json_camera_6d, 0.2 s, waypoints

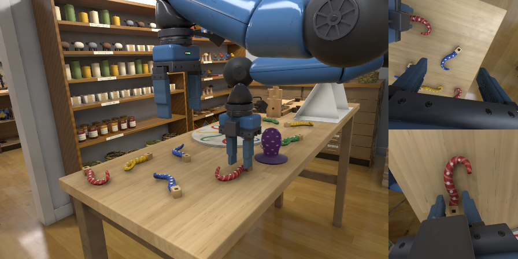R 118 81 653, 6 97 25, -76 -12 64, 34. L -28 -46 526, 5 97 25, -56 24 -79, 94. Base. Camera 285, -5 -97 -25
{"right": {"position": [0.118, 0.081, 0.653], "rotation": [-0.648, 0.226, -0.728, -0.760, -0.121, 0.639], "gripper": 0.034}, "left": {"position": [-0.028, -0.046, 0.526], "rotation": [0.826, 0.103, -0.555, -0.562, 0.236, -0.793], "gripper": 0.094}, "base": [0.000, 0.000, 0.000]}

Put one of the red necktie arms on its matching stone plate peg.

{"right": {"position": [0.119, 0.099, 0.657], "rotation": [-0.641, 0.227, -0.733, -0.765, -0.119, 0.632], "gripper": 0.000}, "left": {"position": [-0.028, -0.046, 0.526], "rotation": [0.826, 0.103, -0.555, -0.562, 0.237, -0.793], "gripper": 0.094}, "base": [0.000, 0.000, 0.000]}
